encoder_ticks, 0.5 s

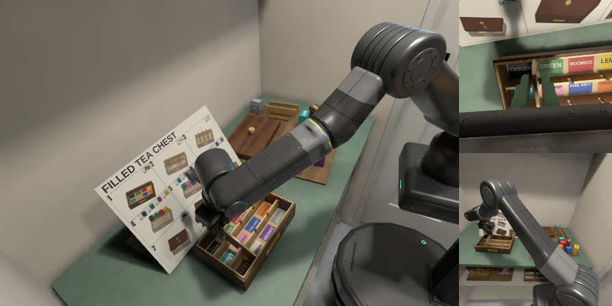R joints -47 64 49 -9 63 61, 607 449 93, 15 -3 -99, -19 -98 0, 16. Torso joints 473. Base. Camera 348 755 667, 41 -65 -64, -89 -45 -11
1513,2771,2603,1950,2765,2747,16,473,0,0,2048

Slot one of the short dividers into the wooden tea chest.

1470,2741,2712,1870,2668,2840,16,473,0,0,2048
